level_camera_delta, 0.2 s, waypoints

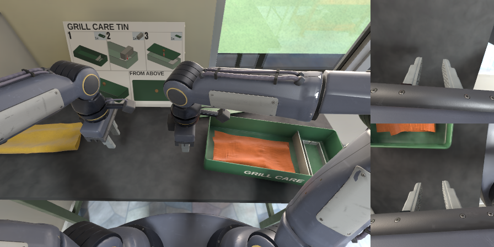R 2 448 285, 1 100 5, -7 5 -100, 35. L -217 449 299, 1 100 5, -6 5 -100, 36. Base. Head 0 52. Camera 1378, 0 78 62, 100 0 0

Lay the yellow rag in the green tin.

R450500510499503500500 L450500500499503501500 B500500500 E502500
